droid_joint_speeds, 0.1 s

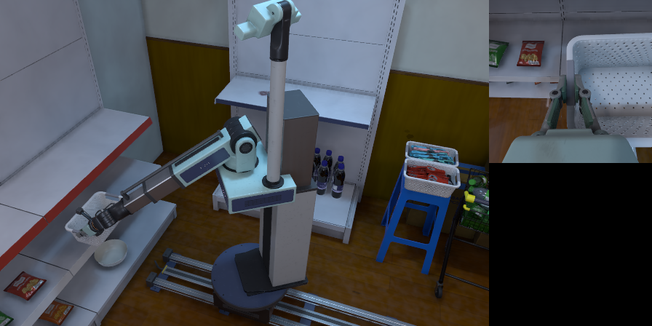R joints -2 63 117 88 -57 -31 76, 789 -70 236, 65 -41 -64, -53 -85 0, 11. Torso joints 658. Base. Camera 378 1376 1621, -20 -77 -60, -97 25 -1

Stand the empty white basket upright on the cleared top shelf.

[-0.05, 0.32, -0.074, -0.073, 0.36, -0.24, -0.32, 0.99, 0.000, 0.000, 0.000, 0.00]
